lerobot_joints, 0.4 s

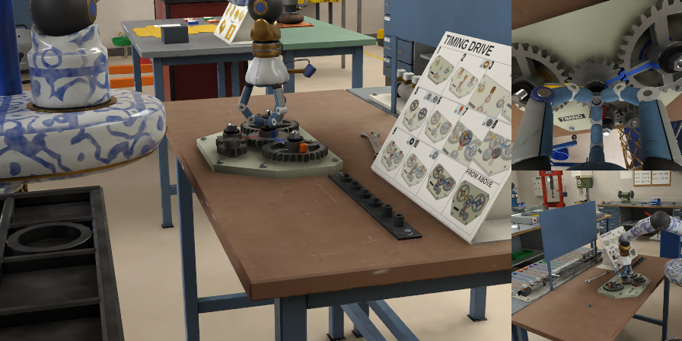R joints -69 65 -65 111 72 59 102, 463 163 62, 0 0 -100, -68 -73 0, 14, tips 0 -16 131, 13 7 132, -13 8 132. Torso joints 578. Base. Camera 71 -1472 452, 21 94 -28, 97 -22 -3
{"j1.pos": -69.1, "j2.pos": 64.5, "j3.pos": -64.7, "j4.pos": 110.8, "j5.pos": 72.0, "j6.pos": 59.1, "j7.pos": 102.2, "grip.pos": 10, "thumb_x.pos": 0.0, "thumb_y.pos": -15.5, "thumb_z.pos": 131.3, "index_x.pos": 12.8, "index_y.pos": 7.3, "index_z.pos": 131.6, "middle_x.pos": -13.4, "middle_y.pos": 7.7, "middle_z.pos": 131.9, "t1.pos": 577.8, "forward.pos": 0.0, "left.pos": 0.0, "turn_left.pos": 0.0}

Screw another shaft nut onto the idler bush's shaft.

{"j1.pos": -69.2, "j2.pos": 64.6, "j3.pos": -64.9, "j4.pos": 110.6, "j5.pos": 72.1, "j6.pos": 59.3, "j7.pos": 106.2, "grip.pos": 13, "thumb_x.pos": 0.0, "thumb_y.pos": -18.9, "thumb_z.pos": 130.6, "index_x.pos": 14.8, "index_y.pos": 8.9, "index_z.pos": 131.3, "middle_x.pos": -15.2, "middle_y.pos": 8.7, "middle_z.pos": 131.6, "t1.pos": 577.8, "forward.pos": 0.0, "left.pos": 0.0, "turn_left.pos": 0.0}
